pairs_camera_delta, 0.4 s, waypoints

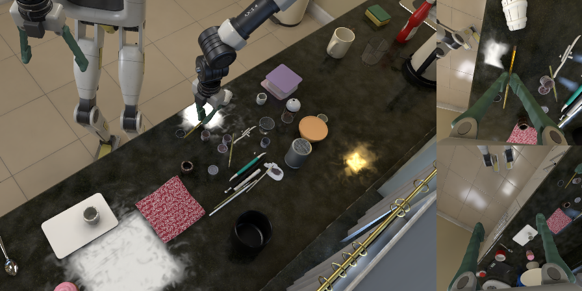R -401 -209 927, -11 51 85, 99 13 5, 124. L -46 -92 1252, -12 51 85, 76 59 -25, 3. Camera 1065, 12 -51 -85

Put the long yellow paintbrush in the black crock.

R: position x=+0 y=+0 z=+0 | L: position x=+6 y=-17 z=-38 rotation rx=-0.1 ry=+1.2 rz=+0.4 grip=-3
